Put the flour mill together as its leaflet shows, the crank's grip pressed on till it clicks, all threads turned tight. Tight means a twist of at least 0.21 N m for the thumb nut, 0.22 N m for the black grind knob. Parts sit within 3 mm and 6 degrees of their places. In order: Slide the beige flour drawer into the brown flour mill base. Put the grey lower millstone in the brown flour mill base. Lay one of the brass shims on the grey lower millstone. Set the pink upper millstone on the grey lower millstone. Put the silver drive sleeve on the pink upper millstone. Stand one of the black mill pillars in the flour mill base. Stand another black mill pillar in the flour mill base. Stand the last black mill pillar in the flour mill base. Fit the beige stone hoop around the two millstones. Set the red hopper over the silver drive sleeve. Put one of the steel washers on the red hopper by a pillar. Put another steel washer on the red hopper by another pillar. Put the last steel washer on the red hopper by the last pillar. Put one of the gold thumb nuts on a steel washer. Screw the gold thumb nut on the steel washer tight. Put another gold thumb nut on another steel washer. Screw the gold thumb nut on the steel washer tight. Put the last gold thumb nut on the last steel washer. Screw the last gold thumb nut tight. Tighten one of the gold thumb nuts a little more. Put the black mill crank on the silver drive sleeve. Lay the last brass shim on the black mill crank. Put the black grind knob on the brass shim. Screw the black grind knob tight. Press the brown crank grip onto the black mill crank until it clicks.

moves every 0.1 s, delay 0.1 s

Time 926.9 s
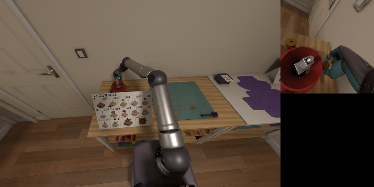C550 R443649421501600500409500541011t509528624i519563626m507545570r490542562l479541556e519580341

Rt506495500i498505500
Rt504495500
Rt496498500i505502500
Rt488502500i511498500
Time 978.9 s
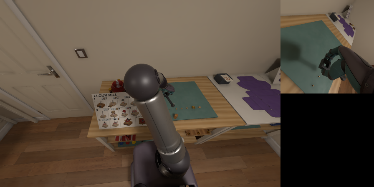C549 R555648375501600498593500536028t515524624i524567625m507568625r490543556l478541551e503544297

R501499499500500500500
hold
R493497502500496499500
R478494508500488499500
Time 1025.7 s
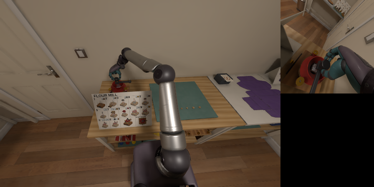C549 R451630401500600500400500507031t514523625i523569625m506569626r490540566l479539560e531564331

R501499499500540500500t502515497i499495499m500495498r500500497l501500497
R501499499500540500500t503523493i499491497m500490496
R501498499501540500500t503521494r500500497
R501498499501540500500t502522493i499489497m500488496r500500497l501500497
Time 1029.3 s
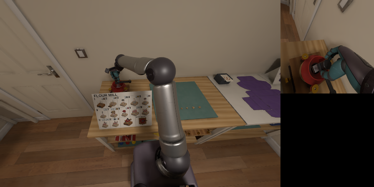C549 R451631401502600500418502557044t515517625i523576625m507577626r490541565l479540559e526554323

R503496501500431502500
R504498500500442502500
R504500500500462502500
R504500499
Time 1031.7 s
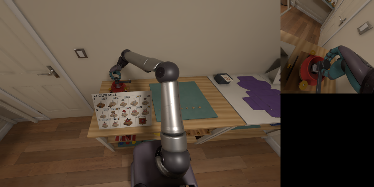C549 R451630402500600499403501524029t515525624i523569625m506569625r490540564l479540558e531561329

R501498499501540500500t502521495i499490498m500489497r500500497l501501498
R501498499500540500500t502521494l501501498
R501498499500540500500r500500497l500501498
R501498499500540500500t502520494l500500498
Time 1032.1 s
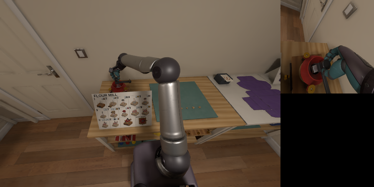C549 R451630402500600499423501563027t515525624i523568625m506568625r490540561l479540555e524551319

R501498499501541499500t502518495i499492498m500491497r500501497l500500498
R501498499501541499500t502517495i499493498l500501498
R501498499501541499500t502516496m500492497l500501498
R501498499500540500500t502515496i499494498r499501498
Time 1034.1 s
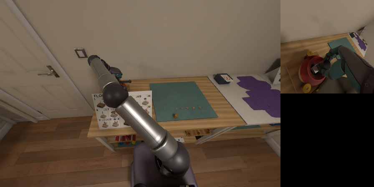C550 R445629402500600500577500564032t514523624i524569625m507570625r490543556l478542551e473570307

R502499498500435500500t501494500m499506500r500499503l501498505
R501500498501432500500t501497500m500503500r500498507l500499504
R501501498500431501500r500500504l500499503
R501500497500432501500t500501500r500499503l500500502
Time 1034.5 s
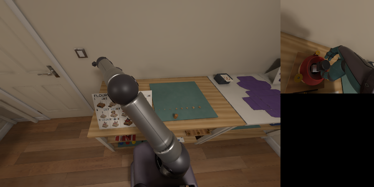C550 R445629403501600499521501598045t515517624i524576625m506577625r490542560l479540555e485553302

R501499498501434501500r500500502
R501497499501435502500r500500502l500500502
R500496499501436502500r500500502
R501496500500435503500r500500502l500500502
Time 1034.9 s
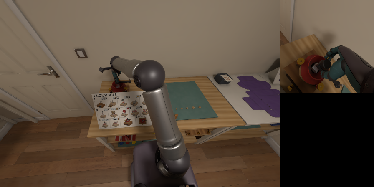C550 R445630402502600498442503581044t515517624i524576625m507577625r490541564l478540557e512548315

R501495500500434503500
R502496500500432503500r500499501
R502496501500431503500r500499501l501500501
R504498500499442503500
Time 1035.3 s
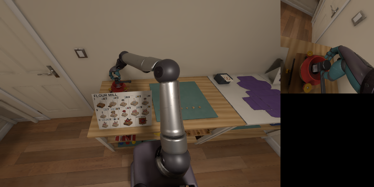C549 R450630401502600500403502522044t515517624i524576625m507577625r490541566l478540559e529564331

R504499500499462502500
hold
R503499498l500499500
hold
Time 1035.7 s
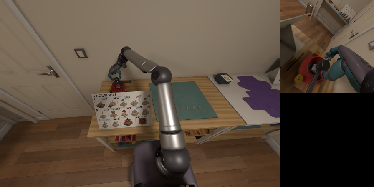C550 R451630401500600500402500481044t515517624i524576625m507577625r490540566l479540559e527573337

hold
R501500499t500505500i500496500m499495500
R501500499500502501500
R501500499500513501500m500495500
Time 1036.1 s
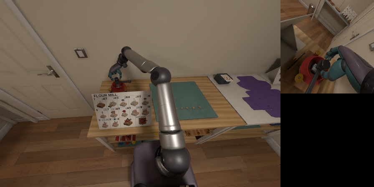C549 R451630402500600500402500480040t515519624i524574625m506574625r490540566l479539559e527574338

R501499499500525500500t500504500i500496500m500495500
R501499498500535500500m500496500
R501498498500539500500t500499500i500496500m500497500
R501499498501540500500t500504499i499500500m500499499
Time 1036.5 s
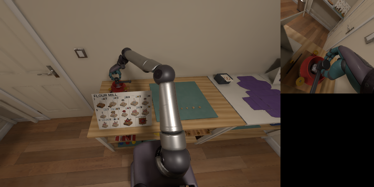C549 R451630402500600499400500501032t515522624i524570625m506569625r490540566l479539559e530568334

R501499499501540500500t501513497i499497499m500495498r500500498l500501498
R502499499501540500500t502521494i499493498m500491496r500500497l501500497
R502498499500540501500t503522494i499491498m500490496l501501497
R501498499500540500500i499490498m499489496r500500497l501501497
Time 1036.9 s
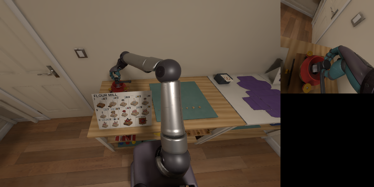C549 R451631402500600500413500549029t515525624i524568625m507568625r490540564l479539557e527554322

R501498499500541500500r500500497
R501498499500541500500m499489497l500500498
R501498499501541500500r500500497l500500498
R501498499501540500500
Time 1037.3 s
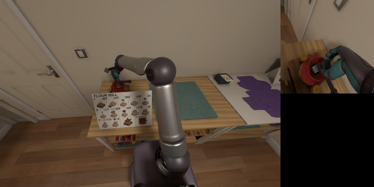C549 R451631402500600499439501579028t515525624i524567625m506568624r490540561l479540555e518549313

R501497499501540499500r500501497l500501498
R501497499500541499500
R501498499500541499500
R501498499500541500500r499501498l500501499
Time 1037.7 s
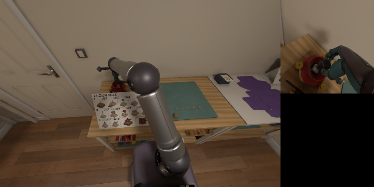C550 R445630402500600500478500598028t515525624i524567625m506568625r490541558l479541552e497547304

R501497499500541500500
R501498499500541500500
R501498499500541500500t501521494r500502499l500500499
R501498499500540500500
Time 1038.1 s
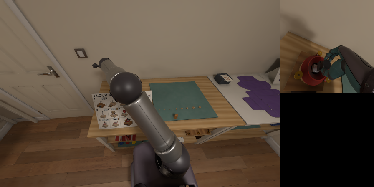C550 R445630402500600500524500597028t516525624i524567625m506568625r490541556l478542551e484553300

R501498499500540500500
R501498499500540500500t501520495i499492498m500490497
R501498498500538500500
R501498498500528500500t501518495i499493498m500491497
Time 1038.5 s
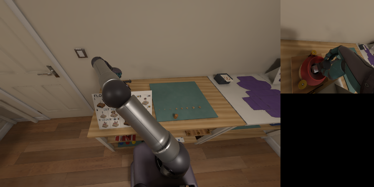C550 R445630402500600500564500577027t515525624i524567625m506568625r490543556l478542551e476564304

R502498498499516500500t501513497i499495499m500493498
Rt500504499i500498499m500497499
R502498499499497500500t500499500i500501500m500501500
R502498499500479500500t500497500i500503500m500503500
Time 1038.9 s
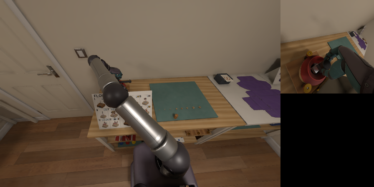C550 R445629402500600500581500559029t515524624i524568625m506569625r490543556l478542551e473571308

R501498499500459500500t500495500i500505500m500505500
R502498498500442501500t500493500i500507500m500507500r500498504l500499504
R502499498500434501500r500499504l500499503
R501500498500431501500t500497500r500498507l501498506
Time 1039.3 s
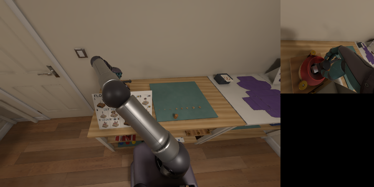C550 R445629402500600499556501583039t515520624i524573625m506573625r490543556l478541551e477561303

R501500498501431501500r500500504l500500503
R500500498501432501500t500501500r500500504l500501503
R501499498502434501500r500500502l500500502
R501497499502435501500r500500502
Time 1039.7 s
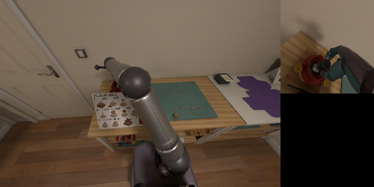C550 R445630402500600498483502599045t515517624i524576625m506576625r490541563l478540556e495548304

R501496499502436502500
R501495500501435502500r500499501l501500501
R501495500501433503500r500499501l501500501
R502496501500432503500
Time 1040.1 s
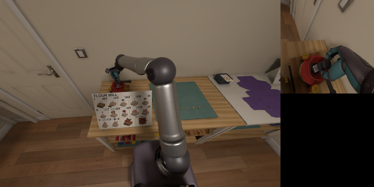C549 R451631401502600499423502564044t515517624i524576625m506577625r490541565l478540558e523551318

R502497501500431503500r500500501l500499501
R503498500500442502500
R504499500499462502500
hold
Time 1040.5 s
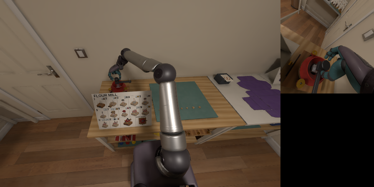C549 R450630402501600501401501489044t515517624i524576625m506577625r490540566l479539560e527572337

hold
hold
hold
R501500498t500505500i500496501m500495500
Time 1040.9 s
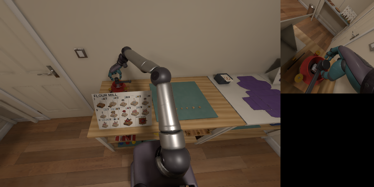C549 R451630402500600500402500479044t515517624i524576625m506577625r490540566l478539560e527574338

R501500498501503500500
R501499498501513500500t500505500i500496500m500495500
R501499499501525500500t500504500i499494500m501495500
R501499498500535500500t500504500
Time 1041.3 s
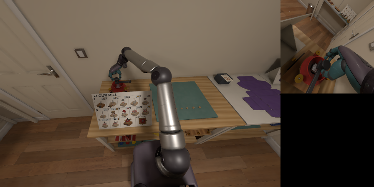C549 R451630401500600500401500483035t515522624i524572626m506572625r490540566l478539560e528573337

R501499498500539500500t501503499i500498499m500499499
R501499498500540500500t501509498i500497499m500497498r500500498l501500498
R501499499501540500500t502516496i499494498m499493497r500500497
R501498499501540501500t502519495i499492498m500491497l501500497
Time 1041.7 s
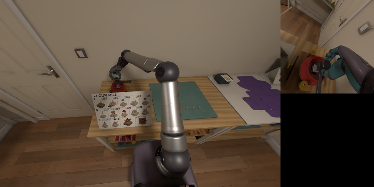C549 R451631401501600500403501523030t514524624i524568625m506569625r490540566l479539559e531561329

R501498499501539501500t503520494i499492497r500500497l501500497
R501497499501532501500t503521494i499490498m500490497r500500497
R501497499500524500500r500500497l500500498
R501497500500518500500r500500497l500500498
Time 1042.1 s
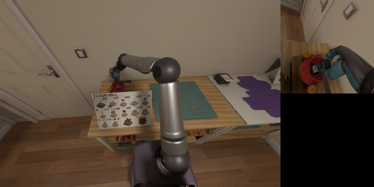C549 R451631401500600500421500562027t515526624i524567624m507568624r490540562l479539556e525551319

R501498499500515500500l500500498
R501498499500514500500t502520495r500501497l500501498
R501498499500514499500t502519495i498492498m499491497l500501498
R501498499500521499500t502517496
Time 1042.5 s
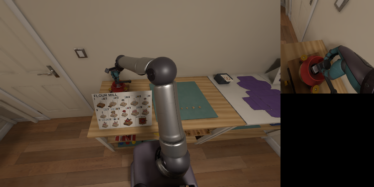C549 R451631401499600500434500575027t515525624i524567625m507568625r490540559l479539553e520549314

R501498499500530499500t502516496i499493498m499492498r499501498l500501499
R501498499500536500500t501515496i499494498m500493498l500501499
R502498499501539500500t501514496m500494498
R502498499501540500500t501513497r500502499l500501499
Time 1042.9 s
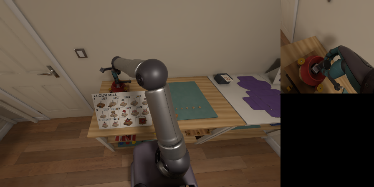C549 R451631402500600500458500591027t515525624i524567625m506568625r490541557l478541552e510547308

R501498499501540500500t501514497m500493498
R501497499500533500500t502517495i499491498m500491497
R501497499500525500500t502519495m500490497
R502498499500518500500
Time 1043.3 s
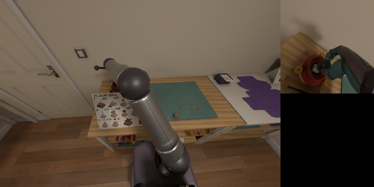C550 R445630402500600500499500600028t515525624i524567625m506569625r490543556l478542551e490549301

R502498499500514500500t502518495m500491497
R502498499500513500500t502517496
R501498499500515500500t501515496i499493498m499492497
R501498499500522500500t501514496
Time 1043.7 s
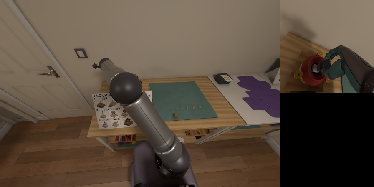C550 R445630402500600500518500598027t515525624i524567625m507568625r490543556l478542551e485552300

R501498498500530500500t501514497m500493498
R501498498500536500500t501513497i499494499m500494498
R501498498500539500500t501514497m500493498
R501498498500540500500
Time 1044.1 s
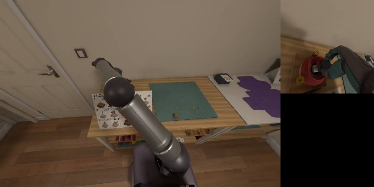C550 R445630402500600500545500589028t515525624i524567625m506568625r490543556l478542551e479558300

R501498498500538500500
R502498498500528500500t500511497m500494498
R502498498499516500500t500508498i499496499m500496499
Rt500503500i500499500m500498500
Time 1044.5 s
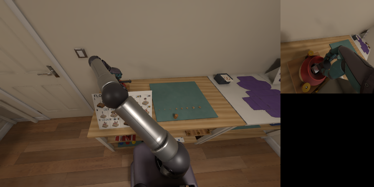C550 R445630402500600501578499563028t515525624i524568625m506569625r490543556l478542551e473570307

R502498498499497500500t500499500i500501500m500501500
R501498498500478500500t500497500i500503500m500503500
R501498499500458500500t500495500i500505500m500505500
R502499498500442500500t500493500i500508500m500507500r500498504l500498504
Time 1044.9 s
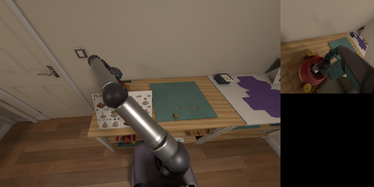C550 R445629402500600500577500563032t515523625i524569626m507570626r490543556l478542551e473570307

R502500498500435500500t500495500m500505500r500499503l500499503
R501500498500431500500i499503500r500498507l501498506
R501500498501431501500r500500504l501500503
R501499498501432501500r500500504l500500503
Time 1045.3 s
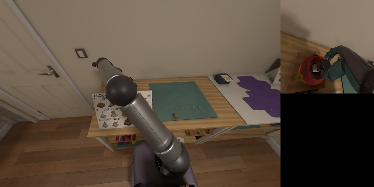C550 R445630402500600499522501598044t515517624i524577626m507577626r490542560l478540554e484553301

R501498498501434501500r500500502l500500502
R500497499501435501500r500500502
R500497500501436501500
R501496500501435502500r500500502l501500501
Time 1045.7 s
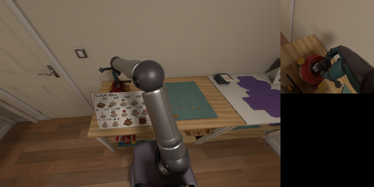C550 R445630402502600498450502587045t515517624i523576626m507577626r490541564l478540558e506547310

R502495500501433503500r500499501
R502495500500431503500r500499501
R502496501500431503500l500499501
R503498501500442503500
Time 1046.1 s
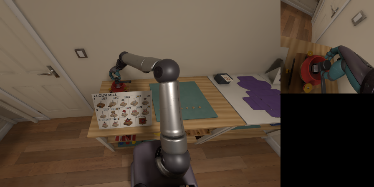C549 R450631401502600500405502531045t515517624i523576626m507577626r490541565l479540559e529558327

R504499500500462502500
hold
hold
hold
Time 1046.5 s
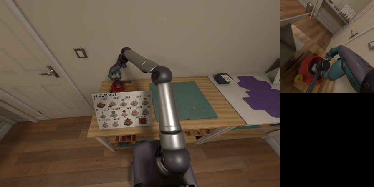C550 R451630401500600501402500481045t515517624i523576626m507577626r490540566l479539560e527573337

hold
R501500500499501500500t500505500i500494500m500494500
R501500500499503500500
R501500500499513500500t500505500i500494500m500494500
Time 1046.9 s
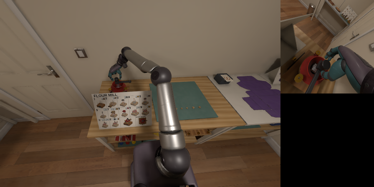C549 R451630401500600500402500480043t515518624i523575626m507576626r490540566l479539560e527573337

R501500499500525500500t500505500i500495500m500495500
R501499498500535500500
R501498498500539500500t501500500i500499500m500499500
R501499499500540501500t502508498i500496498m500496498r500500499l500501499
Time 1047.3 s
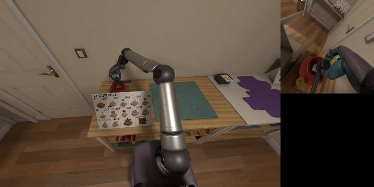C549 R451631401501600499400501501031t514522625i524568626m507568626r490540566l479539560e530567334

R502499500501540500500t502516496i499492498m499492497r500500497l501500497
R502499499501540500500t502521494i499490497m499490496
R502498499501540500500t502521494i499490497r500500497l501501497
R501498499500540500500t502522494i499489497m500489496r500500497l501501497
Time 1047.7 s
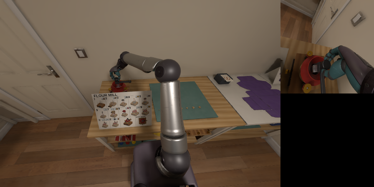C549 R451631402500600499410501544028t515524624i524567625m506567625r490540563l479539557e528556324

R501498499500541500500
R501498499500541500500r500500497l500500498
R501498499501541500500t502521495i498490498r500500497l500500498
R501498499500540500500t502519495i498491498m499490497l500500498
